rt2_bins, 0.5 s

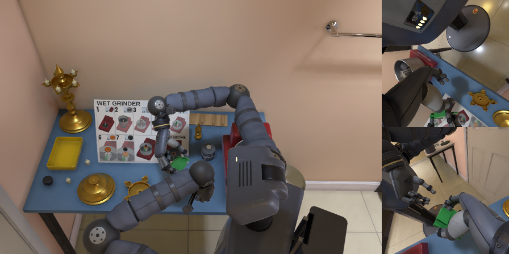R 359 -189 271, -78 1 -63, 18 96 -21, 51, tips 15 12 124, 23 79 125, 6 78 125, -10 42 56, -22 42 51. L 285 -105 262, 68 -21 -70, 73 22 64, 44, tips 15 -18 124, 24 -76 125, 6 -77 125, -10 -41 66, -22 -39 59. Base. Camera 59 448 1254, 26 -62 -75, -91 -41 3

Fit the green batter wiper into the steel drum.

0 109 179 98 124 152 165 158 128 128 128 128 128 128 128 128 128 128 128 128 128 128 128 128 128 128 128 128 128 138 128 128 128 128 128 128 128 128 128 128 128 128 128 128 128 128 128 128
